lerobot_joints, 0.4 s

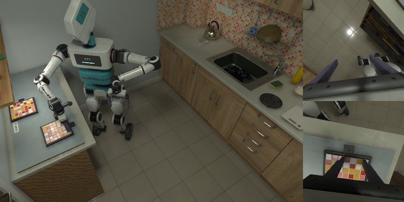R joints 73 15 -73 68 70 -95 -81, 548 -82 45, 0 0 -100, 75 66 0, 73. L joints 119 66 -123 131 95 -78 61, 340 270 106, 0 0 -100, 0 -100 0, 128. Torso joints 393. Base. Camera 1350 669 1256, -69 -10 -72, -15 99 1
{"right_j1.pos": 72.8, "right_j2.pos": 14.7, "right_j3.pos": -72.8, "right_j4.pos": 68.4, "right_j5.pos": 70.1, "right_j6.pos": -95.2, "right_j7.pos": -81.3, "right_grip.pos": 57, "left_j1.pos": 119.0, "left_j2.pos": 65.6, "left_j3.pos": -123.4, "left_j4.pos": 130.5, "left_j5.pos": 94.7, "left_j6.pos": -77.5, "left_j7.pos": 61.0, "left_grip.pos": 100, "t1.pos": 393.1, "forward.pos": 0.0, "left.pos": 0.0, "turn_left.pos": 0.0}

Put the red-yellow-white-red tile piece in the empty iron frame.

{"right_j1.pos": 72.9, "right_j2.pos": 14.6, "right_j3.pos": -72.8, "right_j4.pos": 68.3, "right_j5.pos": 70.0, "right_j6.pos": -95.3, "right_j7.pos": -81.1, "right_grip.pos": 69, "left_j1.pos": 119.0, "left_j2.pos": 65.6, "left_j3.pos": -123.4, "left_j4.pos": 130.5, "left_j5.pos": 94.7, "left_j6.pos": -77.5, "left_j7.pos": 60.9, "left_grip.pos": 100, "t1.pos": 393.1, "forward.pos": 0.0, "left.pos": 0.0, "turn_left.pos": 0.0}
